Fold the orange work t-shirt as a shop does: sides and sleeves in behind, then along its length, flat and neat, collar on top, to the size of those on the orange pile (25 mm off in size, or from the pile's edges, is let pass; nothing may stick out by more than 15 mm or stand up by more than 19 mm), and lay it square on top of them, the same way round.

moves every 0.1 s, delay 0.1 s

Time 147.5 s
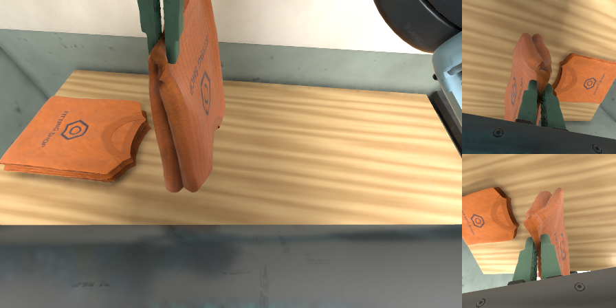C557 R485537355480598502598520490007e544515300 L481538306480598503403480510007e418494288 E500557

B513536500
B513535499
B512534499
B512533500
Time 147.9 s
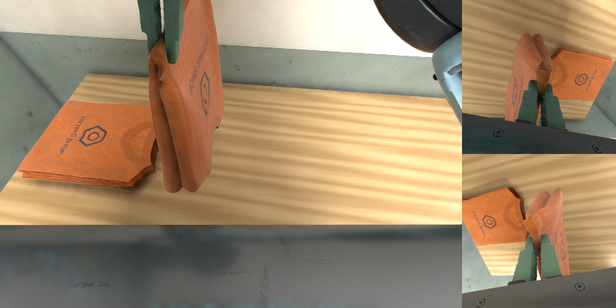C557 R485537355480598502598520490007e544515300 L481538306480598503403480510007e418494288 E500557

B511531500
B510529500
B510527500
B509526500
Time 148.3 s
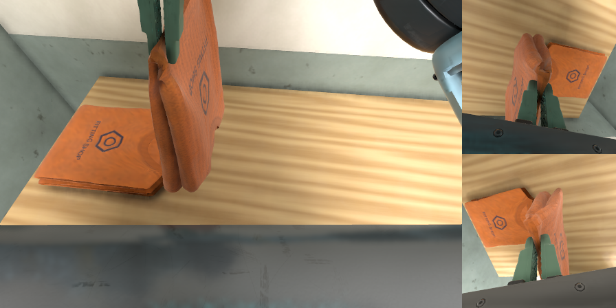C557 R485537355480598502598520490007e544515300 L481538306480598503403480510007e418494288 E500557

B508524500
B507521500
B507518500
B506516500
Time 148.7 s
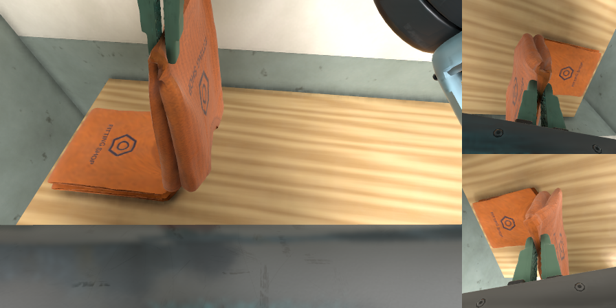C557 R485537355481598502598520490007e543515300 L481538306480598503403480510007e418494288 E500557

B505513500
B504511500
B503509500
B502506500
